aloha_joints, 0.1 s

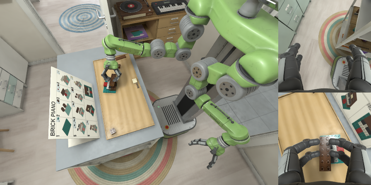R joints 14 -1 85 23 78 -126 62, 574 -185 100, 21 51 -84, 92 -38 0, 20, tips 18 -18 130, 18 18 130, -18 21 131, -18 -20 131. L joints 99 -66 66 105 74 -121 54, 168 421 -10, 52 16 -84, 27 -96 -2, 126, tips 18 74 147, 18 -74 147, -18 -74 147, -18 74 147. Torso joints 635. Base. Camera 542 343 835, -15 -46 -88, -96 30 1
[1.736, -1.157, 1.148, 1.837, 1.296, -2.119, 0.950, 1.00, 0.018, 0.074, 0.147, 0.018, -0.074, 0.147, -0.018, -0.074, 0.147, -0.018, 0.074, 0.147, 0.244, -0.010, 1.490, 0.400, 1.355, -2.198, 1.075, 0.16, 0.018, -0.018, 0.130, 0.018, 0.018, 0.130, -0.018, 0.021, 0.131, -0.018, -0.020, 0.131, 0.635, 0.000, 0.000, 0.000]

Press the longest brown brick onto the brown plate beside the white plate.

[1.737, -1.157, 1.148, 1.837, 1.297, -2.120, 0.950, 1.00, 0.018, 0.074, 0.147, 0.018, -0.074, 0.147, -0.018, -0.074, 0.147, -0.018, 0.074, 0.147, 0.233, -0.002, 1.462, 0.397, 1.357, -2.201, 1.031, 0.15, 0.018, -0.018, 0.130, 0.018, 0.018, 0.130, -0.018, 0.008, 0.125, -0.018, -0.008, 0.125, 0.635, 0.000, 0.000, 0.000]
